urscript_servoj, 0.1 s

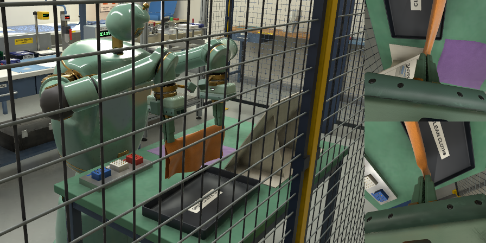R joints 117 42 -78 103 141 -130 27, 545 -196 185, 13 0 -99, 98 -14 13, 3. L joints 128 10 -95 78 140 -111 5, 576 14 189, 13 0 -99, -98 14 -13, 2. Torso joints 177. Base. Camera 1254 -1070 615, -57 75 -32, 79 61 3
servoj([2.0344, 0.7272, -1.3572, 1.7912, 2.4683, -2.2603, 0.4636]) # right
rq_move(249) # right
servoj([2.2383, 0.1794, -1.6552, 1.3592, 2.4444, -1.9317, 0.0845]) # left
rq_move(251) # left
set_torso([0.177])
set_base([0.000, 0.000, 0.0000])

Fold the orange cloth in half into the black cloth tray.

servoj([1.9403, 0.7774, -1.2583, 1.7309, 2.3736, -2.3002, 0.3232]) # right
rq_move(244) # right
servoj([2.2115, 0.0457, -1.6514, 1.1916, 2.3634, -1.9042, 0.0646]) # left
rq_move(248) # left
set_base([0.000, 0.000, -0.0001])
